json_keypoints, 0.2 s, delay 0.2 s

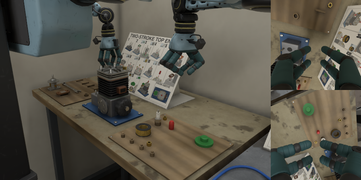R 382 -234 195, 0 1 -100, -87 50 0, 14, tips 19 -15 109, 19 15 109, -19 15 109, -19 -15 109. L 495 172 139, 0 -8 -100, 100 3 -1, 22, tips 19 19 130, 19 -19 131, -19 -19 131, -19 19 131. Base. Camera -278 -561 412, 74 57 -34, 61 -79 0
{"right": {"points": [381.5, -234.6, 314.8, 396.7, -242.4, 194.8, 367.1, -225.2, 194.8], "thumb": [18.6, -15.2, 109.0], "index": [18.6, 15.2, 109.1], "middle": [-18.6, 15.2, 108.8], "ring": [-18.6, -14.5, 108.9]}, "left": {"points": [495.1, 181.3, 258.4, 515.6, 172.7, 138.6, 473.8, 171.5, 138.8], "thumb": [18.7, 19.4, 130.5], "index": [18.6, -18.7, 131.2], "middle": [-18.6, -19.3, 130.7], "ring": [-18.6, 19.0, 131.0]}, "base": [0.0, 0.0, 0.000]}

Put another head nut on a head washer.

{"right": {"points": [381.5, -234.7, 314.8, 396.9, -242.5, 194.8, 367.1, -225.2, 194.8], "thumb": [18.6, -15.3, 108.9], "index": [18.6, 15.1, 109.2], "middle": [-18.6, 15.2, 108.7], "ring": [-18.6, -14.7, 109.0]}, "left": {"points": [522.8, 236.0, 205.7, 544.3, 240.8, 85.9, 507.5, 220.6, 85.8], "index": [18.6, -18.5, 131.1], "middle": [-18.6, -19.4, 130.7], "ring": [-18.6, 19.1, 130.9]}}
